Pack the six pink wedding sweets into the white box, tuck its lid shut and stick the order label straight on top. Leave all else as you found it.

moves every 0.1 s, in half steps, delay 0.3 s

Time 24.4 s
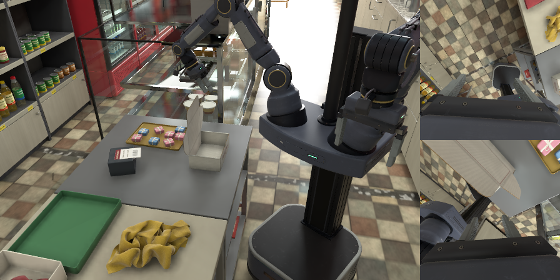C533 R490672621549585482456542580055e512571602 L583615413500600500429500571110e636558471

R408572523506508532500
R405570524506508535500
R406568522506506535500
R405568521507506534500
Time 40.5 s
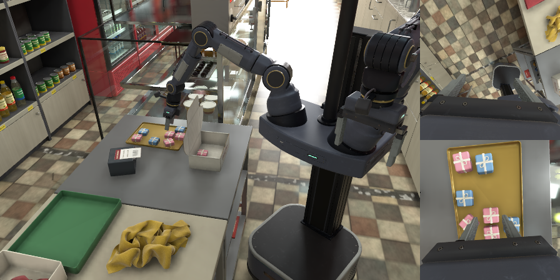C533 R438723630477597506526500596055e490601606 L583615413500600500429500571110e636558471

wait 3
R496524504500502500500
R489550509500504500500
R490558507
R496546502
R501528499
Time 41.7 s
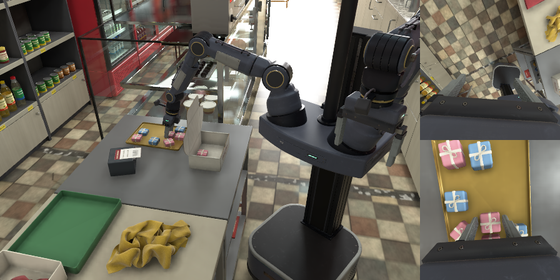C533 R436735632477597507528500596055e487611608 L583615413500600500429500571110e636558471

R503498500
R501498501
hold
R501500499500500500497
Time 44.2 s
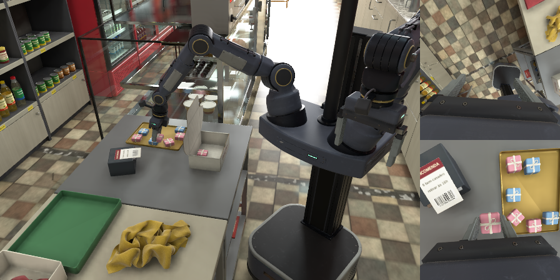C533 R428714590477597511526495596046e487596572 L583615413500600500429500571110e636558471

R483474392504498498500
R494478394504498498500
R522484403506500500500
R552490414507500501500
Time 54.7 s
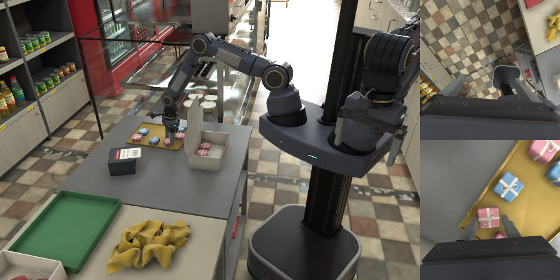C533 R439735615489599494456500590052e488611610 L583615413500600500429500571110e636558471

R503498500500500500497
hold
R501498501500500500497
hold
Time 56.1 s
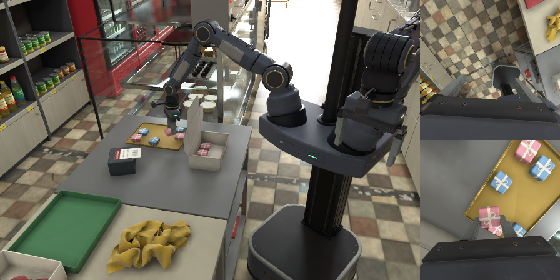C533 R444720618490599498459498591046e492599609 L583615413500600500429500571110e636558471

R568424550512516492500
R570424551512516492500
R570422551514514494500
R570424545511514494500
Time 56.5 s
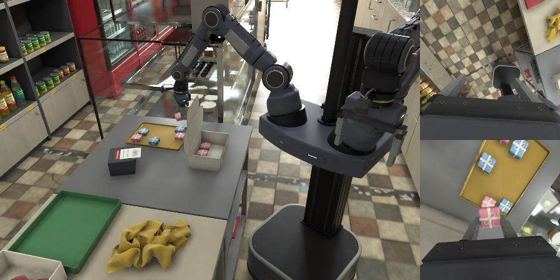C533 R457704628493600506469492595046e502584607 L583615413500600500429500571110e636558471

R572424531507516495500
R577424514504516496500
R576434480496514499500
R572446449489514500500
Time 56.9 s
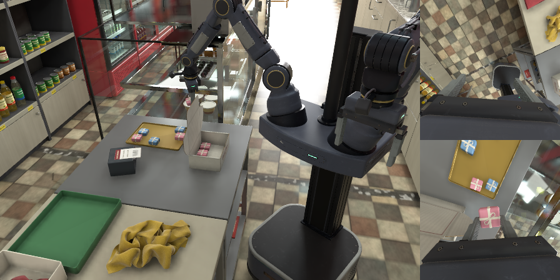C533 R471688638499599515478485596046e513571604 L583615413500600500429500571110e636558471

R568460424483514503500
R559476410482512505500
R544500402483512506500
R531522401486514506500
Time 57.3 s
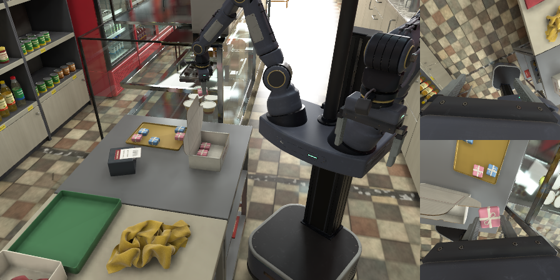C533 R486675633500599511489489599046e529561600 L583615413500600500429500571110e636558471

R516544403492516506500
R504558411497514506500
R497568415497514506500
R495570417497514506500
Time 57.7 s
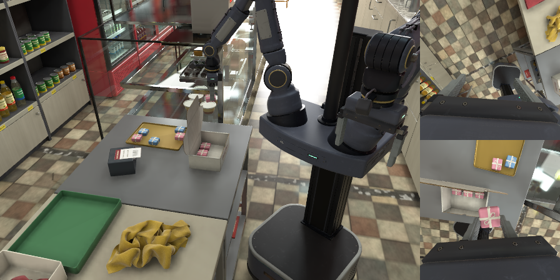C533 R495677613496600501499499600046e542556598 L583615413500600500429500571110e636558471

R497570418500516506500
R495570417500516506500
R495570417500516506500
R495568420500514506500
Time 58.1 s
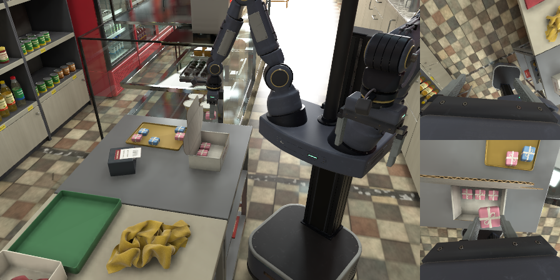C533 R494689598493600501508500600046e531559598 L583615413500600500429500571110e636558471

R496560428500512506500
R496548445499512504500
R500528467
R502508489499502501500
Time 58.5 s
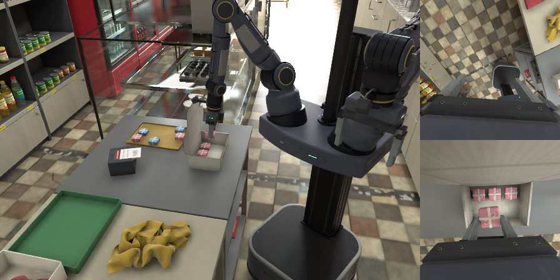C533 R493706578489599503519499598046e510568578 L583615413500600500429500571110e636558471

hold
R501500501
hold
hold
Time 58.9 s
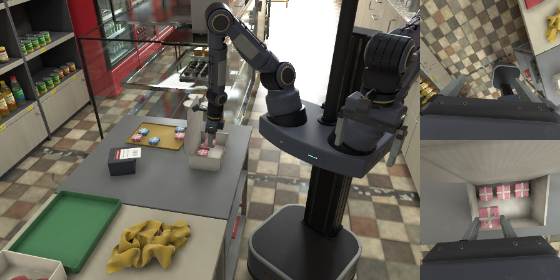C533 R493711572488599503524500597046e504575565 L583615413500600500429500571110e636558471

hold
hold
R501528501
R499556501e454562455
R497578497500498500500e444586443
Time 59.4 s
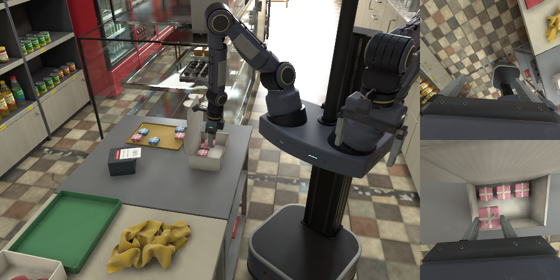C533 R493711572488599503523500597046e504575565 L583615413500600500429500571110e636558471

R497576492e451588447
R500564494e462576462
R501552499e472562471
R501542501e479550481
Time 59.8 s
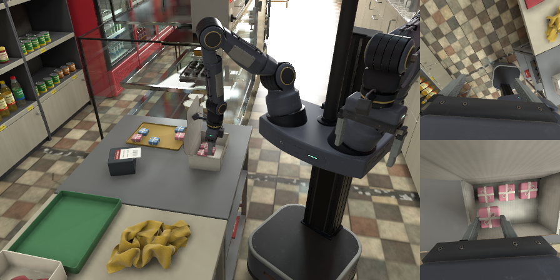C533 R492723572488599503523500597046e496586558 L583615413500600500429500571110e636559471

R500532500e485538486
R500518500e493520493
Re497508497
hold
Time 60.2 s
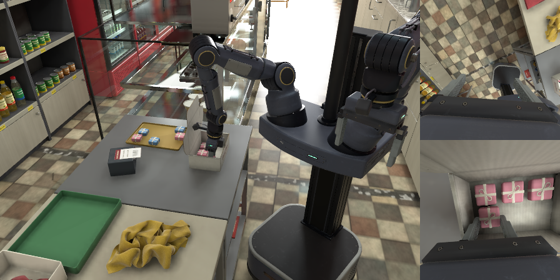C533 R492733571488599503523500597046e490600551 L583615413500600500429500571110e636558471

hold
hold
hold
R501498501500500500504
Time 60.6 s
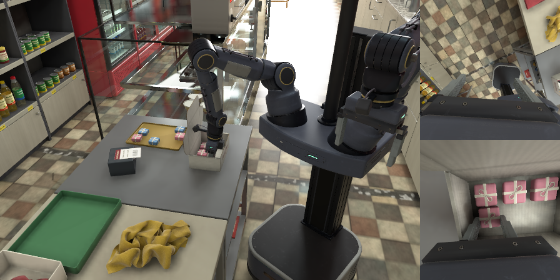C533 R492736571488599502523500597046e489602550 L583615413500600500429500571110e636558471

hold
R503488500
R503468500
R502440504501500499504
R503414508
R502400510501500501500
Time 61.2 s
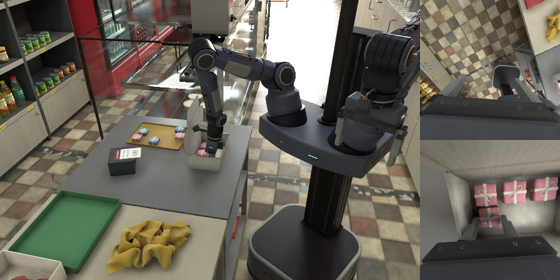C533 R492735571488599503523500597050e489602551 L583615413500600500429500571110e636558471

R498392509
R488388508500500503500
R478390509502500504500
R472392512502500504500
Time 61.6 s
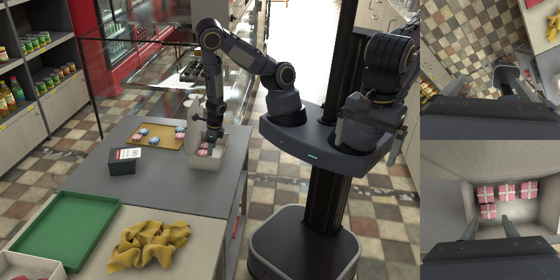C533 R492719572488599503523499597054e498584558 L583615413500600500429500571110e636558471

R468390511502500504500
R468394514500500506500
R468392514502498507500
R468392514503498506500
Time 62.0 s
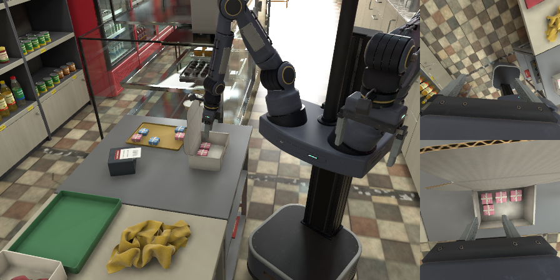C533 R488696574485599504523500597054e518563576 L583615413500600500429500571110e636558471

R467390513503500506500
R462400514502500507500
R454412520502500507500
R443442529502500507500
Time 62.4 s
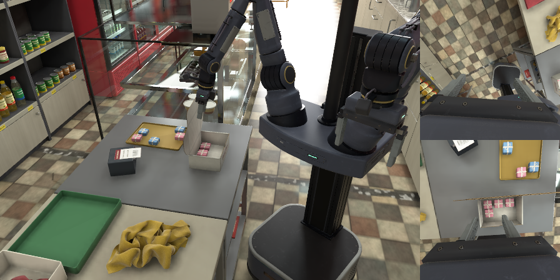C533 R482674576481598504522500598054e538556595 L583615413500600500429500571110e636558471

R432484538502500507500
R427526544502498507500
R424552547502498507500
R424564547502500507500
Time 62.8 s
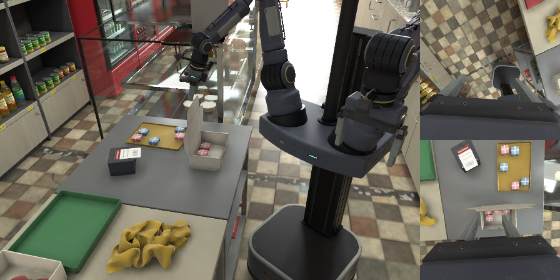C533 R473656580477597505522500598054e546556603 L583615413500600500429500571110e636558471

R424570550503500508500
R425570548503500508500
R427572550502498507500
R425572548502498507500
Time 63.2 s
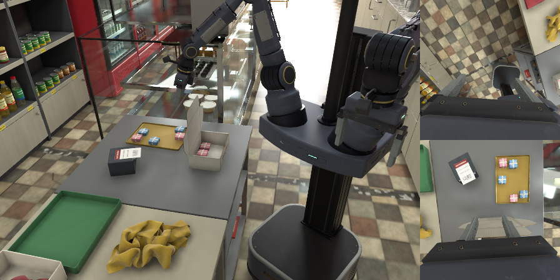C533 R457665589473596506521500598054e532557589 L583615413500600500429500571110e636558471

R425570548500500508500
R424570547500500508500
R427570547502500507500
R425572545502498507500
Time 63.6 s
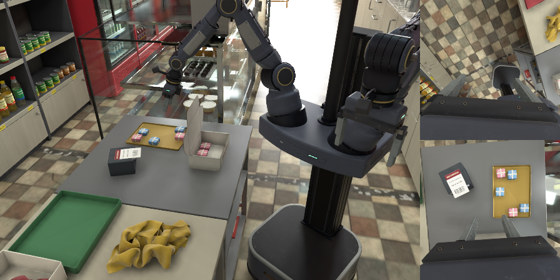C533 R441680599469595507520499598054e512567585 L583615413500600500429500571110e636558471

R427570544502498507500
R427570547500500508500
R428570545500500508500
R425570545
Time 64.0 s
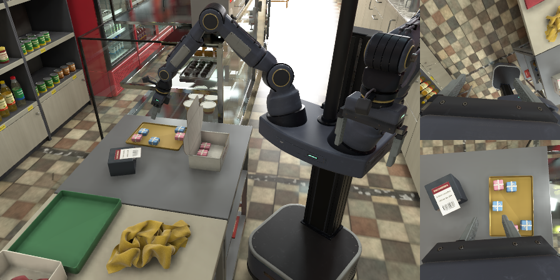C533 R426695608465593508520499598054e497582589 L583615413500600500429500571110e636558471

R425570545502500507500
R431564542502500507500
R441558538502498507500
R457540526500498506500
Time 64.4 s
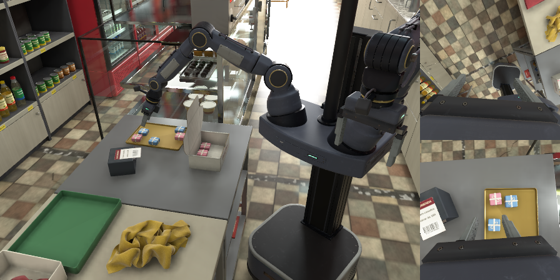C533 R412708616461592508519499598054e487601596 L583615413500600500429500571110e636558471

R481518512
hold
hold
hold
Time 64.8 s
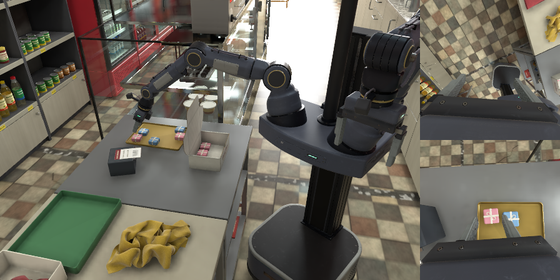C533 R397721625458590509518499598054e482621600 L583615414500600500429500571110e636558471

hold
hold
R500524497
R497550497499498501500
R500560497
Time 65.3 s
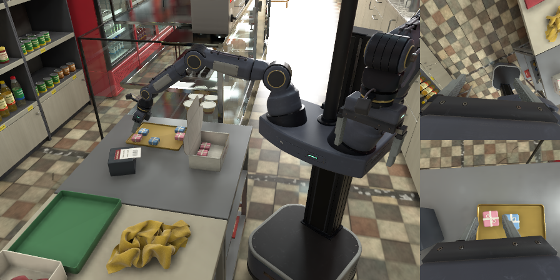C533 R397722625457590509519499598054e481622600 L583615413500600500429500571110e636558471

R500544500
R503526500
R503510500
hold
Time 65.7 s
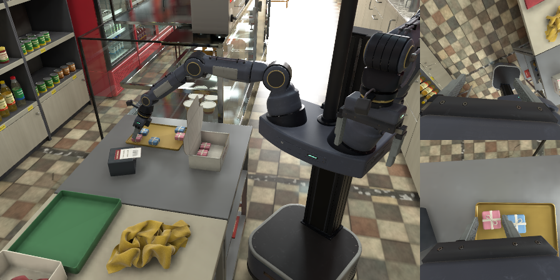C533 R396732625457590508518500598054e481630601 L583615414500600500429500571110e636558471

hold
R501498501500500500497
hold
hold
hold
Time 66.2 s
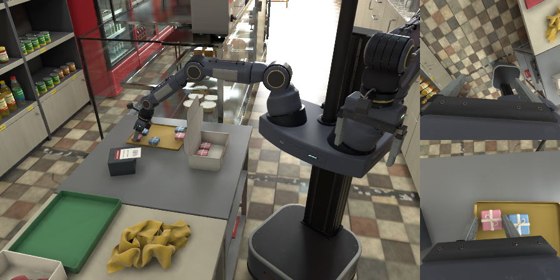C533 R396734625457590508518500598054e481634601 L583615413500600500429500571110e636558471

hold
R503498500500500500497
hold
R503498500500500500497
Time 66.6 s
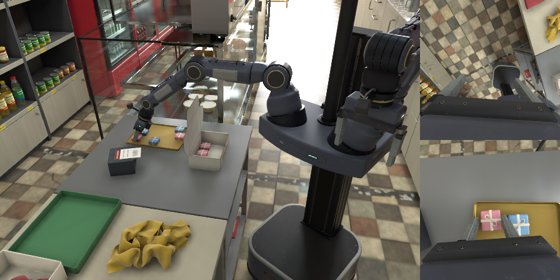C533 R396735625457590508518500598051e481634601 L583615413500600500429500571110e636558471

hold
R501496499500500500497
hold
hold
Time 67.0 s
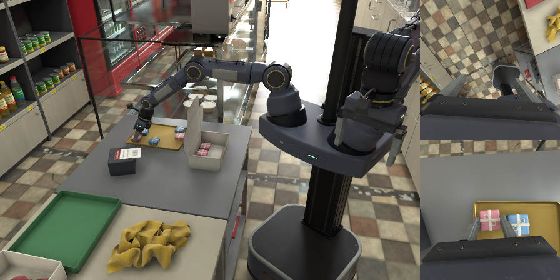C533 R396735625457590508518500598046e481634601 L583615413500600500429500571110e636558471

hold
hold
R504470501
R506442500499498501500
R519418491
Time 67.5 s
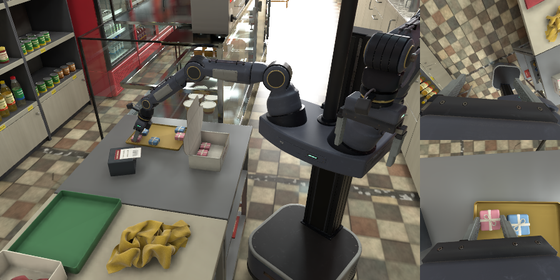C533 R396735624457590508518500598046e481634601 L583615413500600500429500571110e636558471

R542416481497498500500
R558412472494498500500
R569416466490498499500
R576418462490500499500
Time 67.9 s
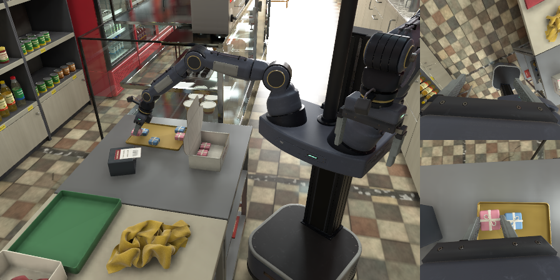C533 R399723624456590507517501599046e482624601 L583615414500600500429500571110e636558471

R578418460491500498500
R576418459491498498500
R576420462490498499500
R576420464490498499500
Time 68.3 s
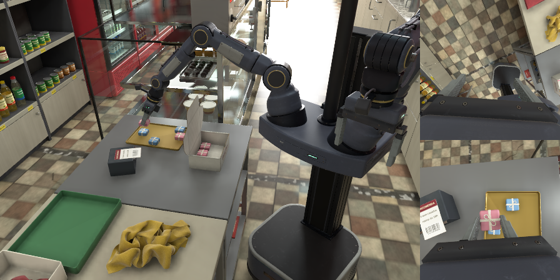C533 R413706617456590502516506598046e490599603 L583615414500600500429500571110e636558471

R578418463490498496500
R578418460490500496500
R578418460490500499500
R578418463490500499500
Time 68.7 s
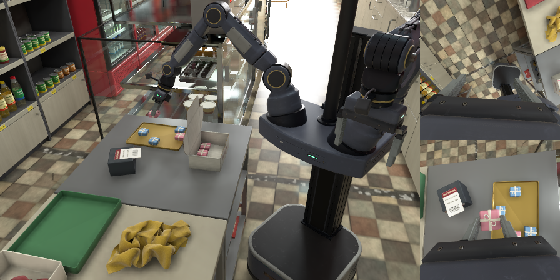C533 R428690609457590495515512598046e503580603 L583615413500600500429500571110e636558471

R578418463490498499500
R578420460490498496500
R581424460488498495500
R585440461483496489500
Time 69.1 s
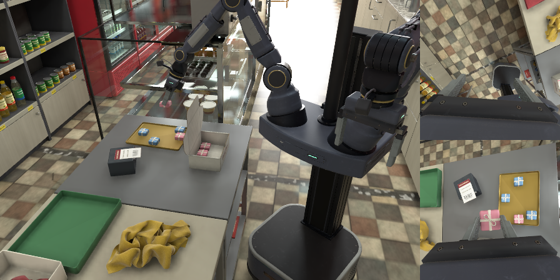C533 R442675602458590490515518597046e520565601 L583615413500600500429500571110e636558471

R588454458477494484500
R586470460472492480500
R581486463471490479500
R579500467471490476500
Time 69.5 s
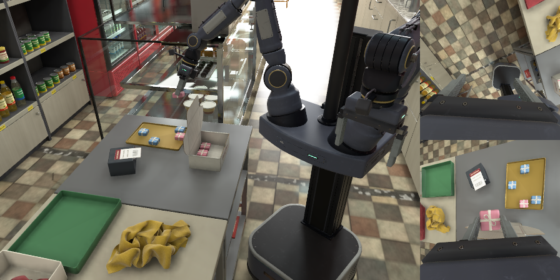C533 R458660594461590482514525596046e540556598 L583615413500600500429500571110e636558471

R574508470472490474500
R574518473476492475500
R567530478482494478500
R557554485495496485500
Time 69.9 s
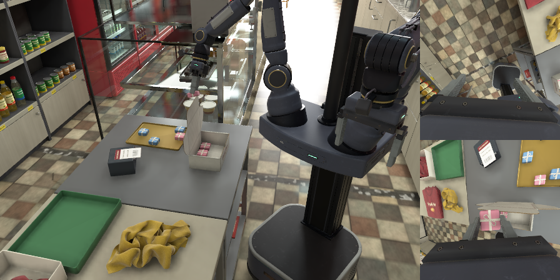C533 R475657587476590463513541590046e548554597 L583615413500600500429500571110e636558471

R549578494508498491500
R533594503523502499500
R520602511534506504500
R511602515537506507500
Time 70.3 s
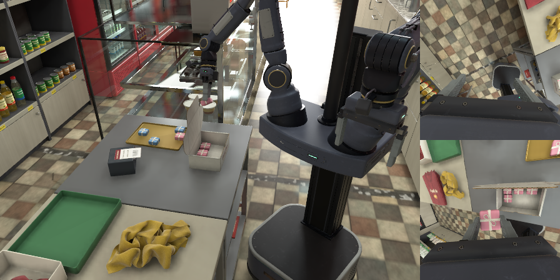C533 R490666582492588452517548586046e545555597 L583615413500600500429500571110e636558471

R511602518539506508500
R511602518539506508500
R509598517539506508500
R508588515536506508500
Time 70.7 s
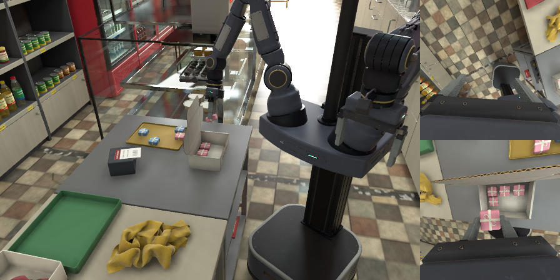C533 R493684583489595470519531593046e534558599 L583615413500600500429500571110e636558471

R508570512529504507500e402562459
R505540510517502505500e441542470
Re478516485
R503500503
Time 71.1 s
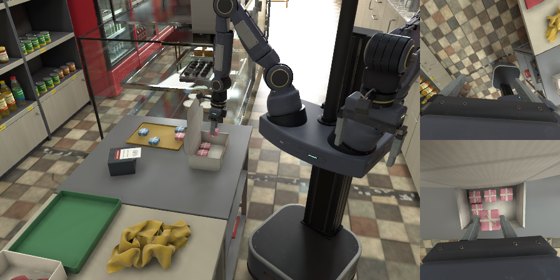C533 R495707587483598499522505598046e512569596 L583615413500600500429500571110e636558471

hold
hold
hold
hold
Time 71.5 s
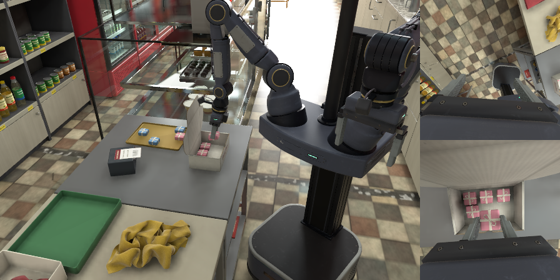C533 R496710587481598504522500598046e505575592 L583615413500600500429500571110e636558471

hold
R499500501
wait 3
R500526500500502500500
R499552499
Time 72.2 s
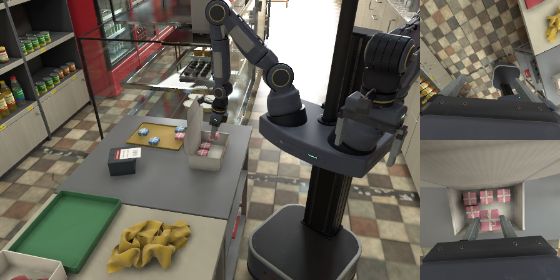C533 R495710587481598504522500598046e504575592 L583615413500600500429500571110e636558471

R499574499500502500500
R500572500
R503564500
R501548499
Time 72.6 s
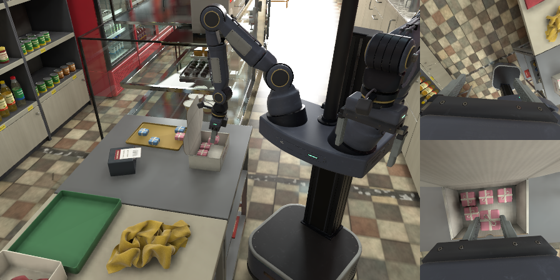C533 R495717587481598504523500597046e499581593 L583615413500600500429500571110e636558471

R501538496
R500530494
R498520493
R500512492
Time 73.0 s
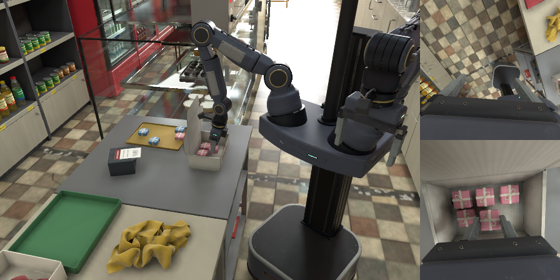C533 R495730587481598504523500597046e489596596 L583615413500600500429500571110e636558471

hold
hold
hold
R500500500500500500504
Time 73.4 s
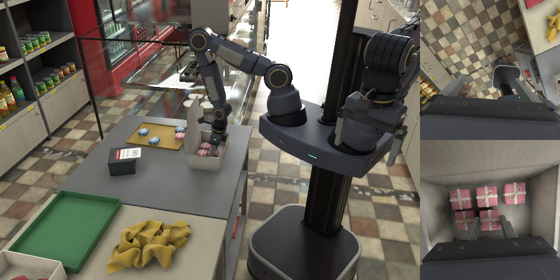C533 R494734585481598504523500597046e486602595 L583615413500600500429500571110e636558471

hold
hold
hold
R501494501
R501478501
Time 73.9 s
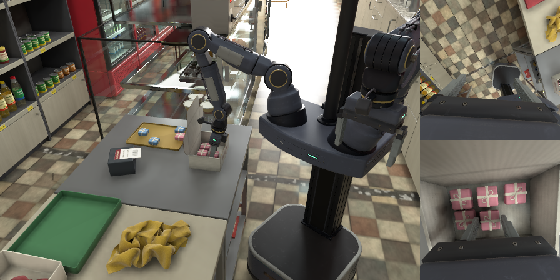C533 R494734585481598505523500597050e486602594 L583615413500600500429500571110e636558471

R501456501500500500505
R502428507
R503408514499498499500
R503396514499494499500
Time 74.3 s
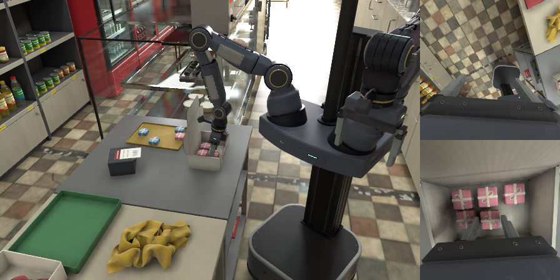C533 R494733585481598505523500597050e487600594 L583615413500600500429500571110e636558471

R500396511496488499500
R496404510490478499500
R495412514487470499500
R495418517486466498500
